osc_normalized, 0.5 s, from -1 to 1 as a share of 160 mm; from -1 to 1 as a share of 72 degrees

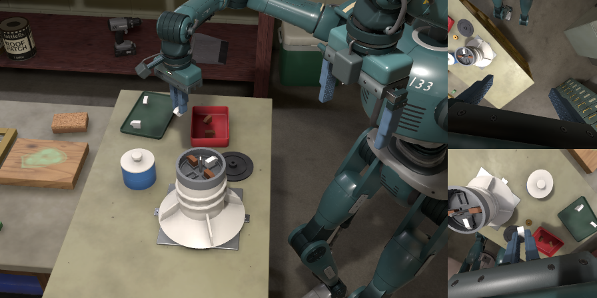R 510 -281 240, 0 1 -100, 28 -96 -1, 11. L 463 198 532, 0 0 -100, 0 100 0, 110. Base. Camera 924 593 1002, -38 -62 -68, -86 51 1

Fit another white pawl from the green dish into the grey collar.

[0.269, 0.754, 0.043, -0.003, 0.003, -0.083, 0.99, 0.000, 0.000, 0.000, 0.000, 0.000, 0.000, -1.00, 0.000, 0.000, 0.000]
